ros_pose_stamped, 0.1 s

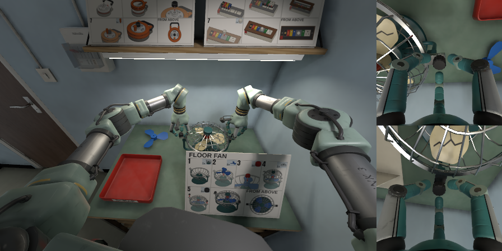R 655 -120 1040, 0 0 -100, 99 -14 0, 37, tips 0 -27 146, 23 13 146, -23 13 146. L 601 174 1040, 0 0 -100, -59 80 0, 38, tips 0 27 147, 24 -13 147, -23 -13 146. Base. Head 13 41. Camera 111 20 1542, 74 17 -66, 22 -98 0
right_pose: {position: {x: 0.6548, y: -0.1201, z: 1.0402}, orientation: {x: 0.757, y: 0.654, z: 0.000, w: 0.001}}
right_gripper: {position: 0.0366}
right_thumb: {thumb_x: 0.0000, thumb_y: -0.0266, thumb_z: 0.1463}
right_index: {index_x: 0.0226, index_y: 0.0132, index_z: 0.1462}
right_middle: {middle_x: -0.0227, middle_y: 0.0128, middle_z: 0.1463}
left_pose: {position: {x: 0.6006, y: 0.1736, z: 1.0405}, orientation: {x: 0.313, y: -0.950, z: 0.002, w: 0.001}}
left_gripper: {position: 0.0376}
left_thumb: {thumb_x: 0.0000, thumb_y: 0.0266, thumb_z: 0.1468}
left_index: {index_x: 0.0237, index_y: -0.0127, index_z: 0.1468}
left_middle: {middle_x: -0.0234, middle_y: -0.0134, middle_z: 0.1463}
base: {forward: 0.0000, left: 0.0000, turn_left: 0.000}
head: {pan: 0.223, tilt: 0.711}

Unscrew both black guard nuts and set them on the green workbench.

right_pose: {position: {x: 0.6549, y: -0.1209, z: 1.0497}, orientation: {x: 0.878, y: 0.478, z: -0.001, w: 0.001}}
right_gripper: {position: 0.0370}
right_thumb: {thumb_x: 0.0000, thumb_y: -0.0260, thumb_z: 0.1464}
right_index: {index_x: 0.0229, index_y: 0.0132, index_z: 0.1463}
right_middle: {middle_x: -0.0229, middle_y: 0.0128, middle_z: 0.1462}
left_pose: {position: {x: 0.6007, y: 0.1729, z: 1.0478}, orientation: {x: 0.122, y: -0.993, z: -0.003, w: 0.002}}
left_gripper: {position: 0.0385}
left_index: {index_x: 0.0246, index_y: -0.0149, index_z: 0.1476}
left_middle: {middle_x: -0.0234, middle_y: -0.0134, middle_z: 0.1464}
base: {forward: -0.0002, left: 0.0000, turn_left: 0.000}
head: {pan: 0.221, tilt: 0.710}
